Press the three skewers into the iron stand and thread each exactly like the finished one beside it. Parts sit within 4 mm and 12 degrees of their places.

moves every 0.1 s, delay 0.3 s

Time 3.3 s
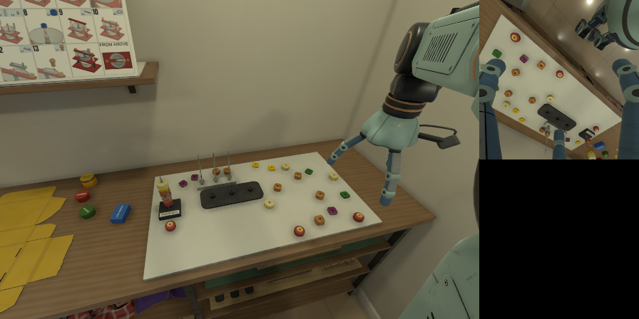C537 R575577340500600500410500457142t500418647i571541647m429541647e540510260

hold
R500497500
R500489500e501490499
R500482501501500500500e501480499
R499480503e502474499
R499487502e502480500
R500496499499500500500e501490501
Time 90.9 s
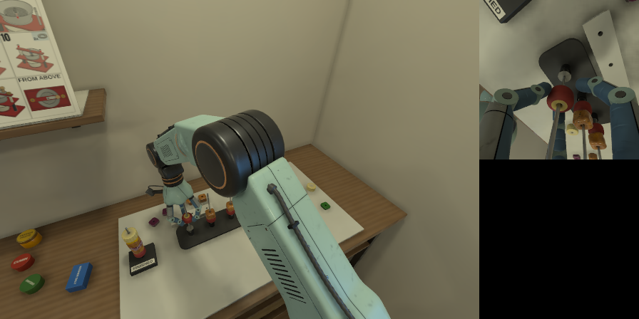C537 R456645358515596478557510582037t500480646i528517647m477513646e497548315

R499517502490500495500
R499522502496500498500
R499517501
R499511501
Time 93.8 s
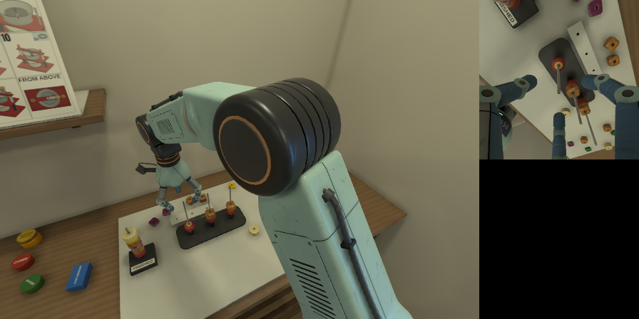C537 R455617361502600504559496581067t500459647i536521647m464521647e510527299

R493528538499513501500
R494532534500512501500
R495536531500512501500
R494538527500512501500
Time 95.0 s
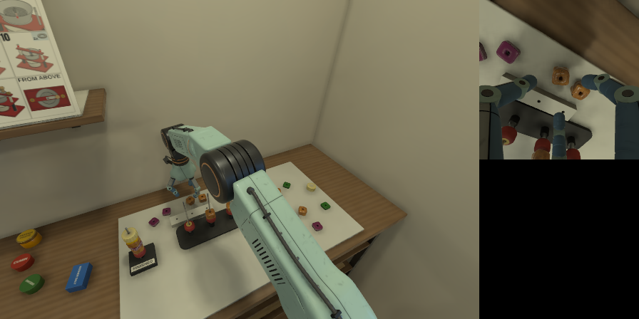C537 R449652396500600500591500542067t500459647i536521647m464521647e497565327

R500516500500502500500t500505500i495497500m505497500
R500530501500505500500
R500528501500504500500t500505500
R500518500t500505500i495497500m505497500
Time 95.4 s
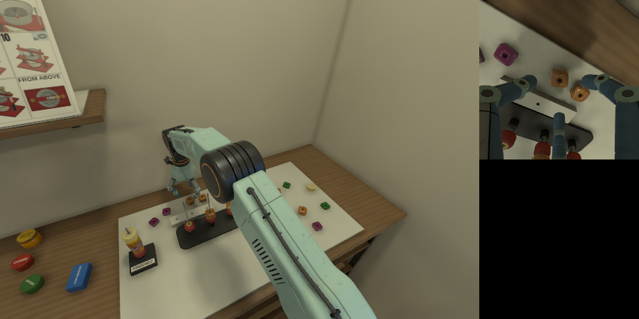C537 R449655396500600500591500541065t500460647i535520647m465520647e497566328

R500510500t500505500i495497500m505497500
R500506500t500505500i495497500m505497500
Rt500505500i495497500m505497500
Rt500505500i495497500m505497500
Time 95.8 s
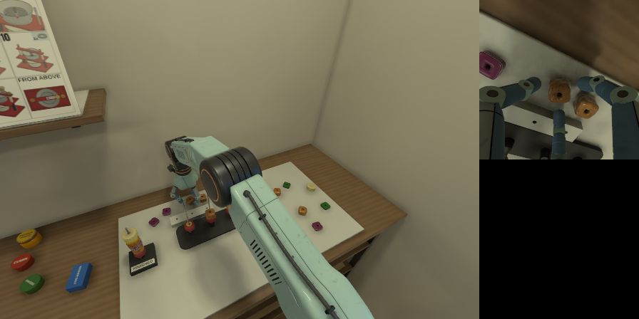C537 R449664396500600500593500538051t500467647i529517647m471517647e496570329

Rt500505500i495497500m505497500
Rt500505500i495497500m505497500
Rt500505500i495497500m505497500
Rt500505500i495497500m505497500
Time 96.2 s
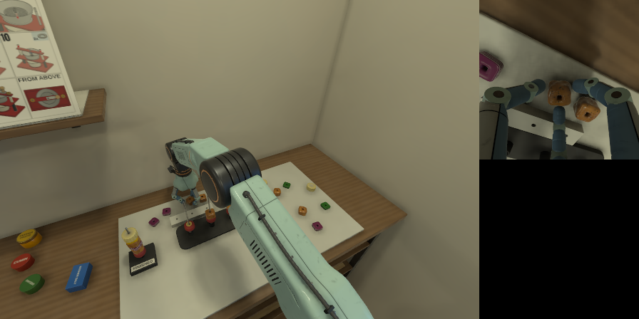C537 R449664396500600500593500538038t500473647i523514647m477513647e496571329

Rt500501500i498499499m502499499
Rt500504498i494496497m506496497
Rt500507497i490494495m510494495
Rt500509496i488493494m512493494
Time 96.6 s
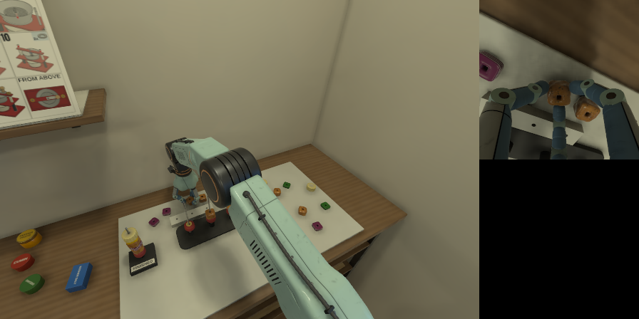C537 R449664396500600500593500538031t500476647i521512648m480512648e496570329

hold
Ri489494495m511494495
R500497499
R501486497500502500500
R502473494500504500500
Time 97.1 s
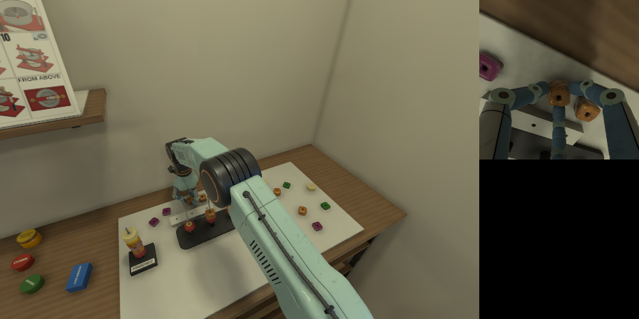C537 R449664396500600500593500538029t500477646i519511646m481511646e496570329

R503462487500507500500
R505458478500509500500
R506456473500509500500
R506457471499509500500
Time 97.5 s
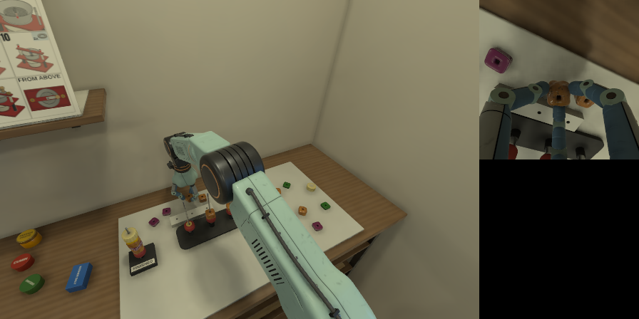C537 R450654393500600500595500532029t500477646i519511646m481511646e498562326

R506458470499510500500
R506460469499510499500
R506460469499510499500
R506460468499510500500
